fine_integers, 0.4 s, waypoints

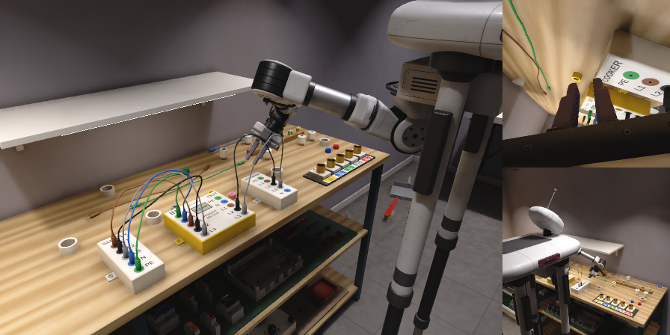R 713 87 97, 13 65 -75, -86 -31 -42, 19. Base. Camera -97 882 611, 64 -63 -43, -70 -71 0
71312,8747,9673,-20860,12661,3111,1943,0,0,0

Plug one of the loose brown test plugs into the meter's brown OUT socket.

79940,15962,9222,-21881,7035,-472,1943,7,0,1
